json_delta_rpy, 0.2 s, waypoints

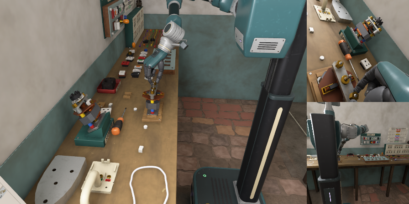R 431 6 936, -1 1 -100, 81 58 0, 4, tips 15 34 124, 16 62 125, 6 44 73, -10 40 65, -21 39 59. Base. Camera 347 924 1375, 8 -86 -51, -100 -10 0

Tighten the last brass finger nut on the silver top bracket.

{"arm": {"position": {"x": 0.9, "y": 2.2, "z": -0.3}, "rotation": {"roll": -0.6, "pitch": -0.3, "yaw": -51.2}, "grip": 0.00, "thumb": {"thumb_x": 2.1, "thumb_y": 13.2, "thumb_z": -4.2}, "index": {"index_x": 1.6, "index_y": -12.8, "index_z": -3.8}, "middle": {"middle_x": 0.0, "middle_y": 0.0, "middle_z": -4.2}, "ring": {"ring_x": 0.0, "ring_y": 0.0, "ring_z": -4.2}, "little": {"little_x": 1.4, "little_y": 1.0, "little_z": -4.2}}, "base": {"forward": -0.1, "left": 0.3, "turn_left": 0.0}}
